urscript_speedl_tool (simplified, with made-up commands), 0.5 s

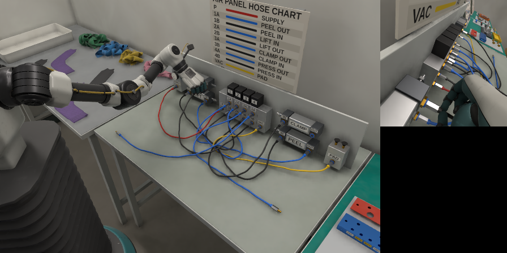R -8 746 1167, 17 97 18, 72 0 -70, 0, tips 18 36 106, 19 51 109, 7 45 63, -10 43 56, -22 42 51. Base. Camera 854, -5 63 78, 100 7 0

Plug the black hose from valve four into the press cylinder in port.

speedl(in_tool([-0.014, -0.002, -0.020, 0.00, -0.01, -0.02]), a=5)
rq_move(229)
set_thumb([-0.005, -0.047, 0.023])
set_index([-0.011, 0.056, 0.026])
set_middle([0.000, -0.002, 0.019])
set_ring([0.000, -0.003, 0.014])
set_little([0.000, -0.003, 0.012])
set_base([0.001, -0.001, 0.001])
